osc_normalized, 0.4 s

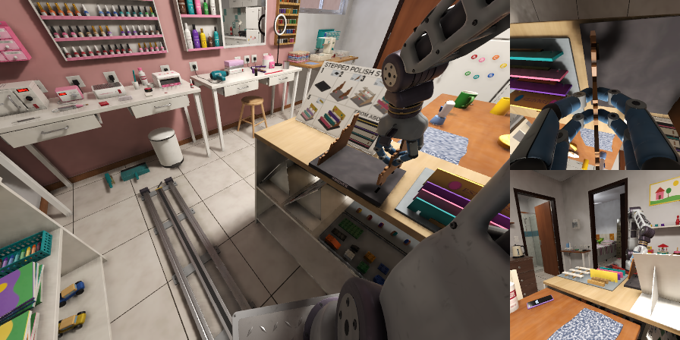R 669 -282 112, -1 -40 -92, 85 48 -22, 0, tips 18 -7 145, 18 8 146, -18 8 145, -18 -7 146. Base. Camera 333 178 407, 75 -11 -66, -14 -99 0

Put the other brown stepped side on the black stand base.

[0.001, 0.011, -0.108, -0.025, 0.035, 0.052, 1.00, 0.000, 0.000, 0.000, 0.000, 0.000, 0.000, 0.000, 0.000, 0.000, 0.000, 0.000, 0.000, 0.000, 0.000, 0.000]
